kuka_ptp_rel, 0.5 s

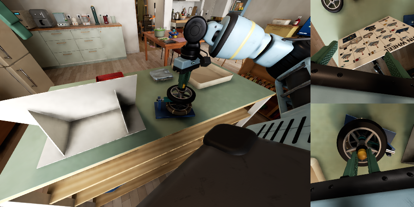R joints -32 109 80 108 103 -101 38, 457 -393 169, 0 1 -100, 0 100 1, 21. L joints 156 -1 -100 26 -59 101 -19, 637 64 390, 18 -22 -96, -77 -64 0, 110. Torso joints 345. Base. Camera 201 -48 431, 59 -43 -68, -59 -81 0

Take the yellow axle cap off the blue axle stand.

R: PTP_REL {A1 2.07, A2 0.86, A3 0.49, A4 -1.25, A5 1.51, A6 -2.17, A7 -0.02}
R: GRIP(0.3)
L: PTP_REL {A1 -0.01, A2 0.09, A3 0.01, A4 0.09, A5 0.00, A6 -0.03, A7 -0.01}
